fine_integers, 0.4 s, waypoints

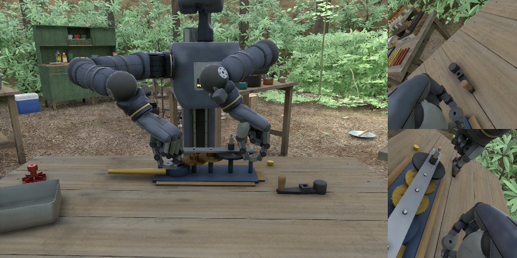R 612 -220 74, 0 0 -100, 41 91 0, 9, tips 15 31 124, 15 64 125, 7 45 62, -10 42 56, -22 41 51. L 638 -1 87, -1 0 -100, -29 -96 0, 9, tips 16 -30 124, 16 -63 126, 7 -45 63, -10 -43 56, -22 -42 51. Base. Camera 1305 -274 360, -95 17 -27, 18 98 -1
61153,-22039,7402,-6632,-30661,31,876,1528,3059,12383,1507,6379,12532,695,4491,6234,-995,4200,5621,-2161,4140,5136,63763,-92,8716,-31046,4675,142,923,1573,-2952,12418,1552,-6255,12576,673,-4496,6258,-1049,-4313,5575,-2199,-4162,5078,0,0,0

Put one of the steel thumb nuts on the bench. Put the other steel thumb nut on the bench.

63791,-21497,5402,-10698,-29495,38,0,1531,4460,11983,1723,4947,12033,694,4494,6228,-1002,4257,5560,-2093,4055,5201,65732,-445,7216,-30036,9163,25,0,1772,-4658,11910,1814,-4606,12001,670,-4498,6250,-1024,-4259,5589,-2127,-4068,5152,21,0,-1
